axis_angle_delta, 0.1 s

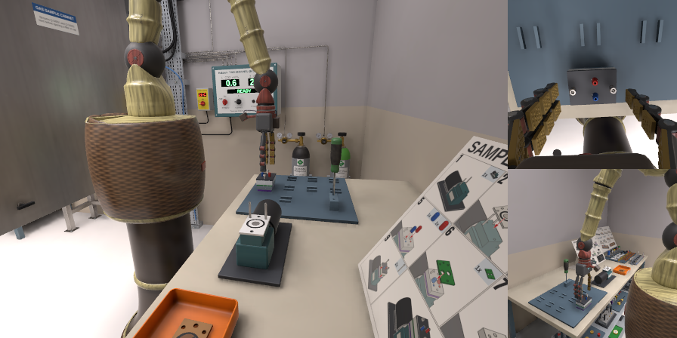R 437 -36 101, -1 -1 -100, -21 -98 1, 92. Camera 426 -908 336, -4 96 -28, 100 3 -3

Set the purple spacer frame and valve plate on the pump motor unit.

position: 0.1 0.1 -1.0; rotation: 0.88 -0.44 0.21 0.5
